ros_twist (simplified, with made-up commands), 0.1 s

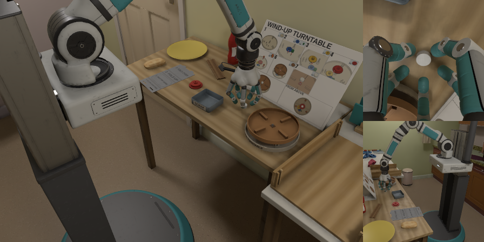R 596 -50 34, 0 0 -100, 87 -49 0, 47, tips 0 -31 146, 29 -10 146, 18 25 146, -19 27 146, -29 -9 146. Camera -94 -761 773, 38 66 -65, 84 -54 -7

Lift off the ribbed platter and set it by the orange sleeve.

twist: {linear: {x: 0.020, y: -0.131, z: 0.168}, angular: {x: -0.01, y: -0.04, z: 0.35}}
gripper: {position: 0.067}
thumb: {thumb_x: 0.000, thumb_y: -0.023, thumb_z: -0.001}
index: {index_x: 0.025, index_y: -0.020, index_z: -0.001}
middle: {middle_x: 0.021, middle_y: 0.030, middle_z: -0.001}
ring: {ring_x: -0.017, ring_y: 0.023, ring_z: -0.001}
little: {little_x: -0.024, little_y: -0.008, little_z: -0.001}
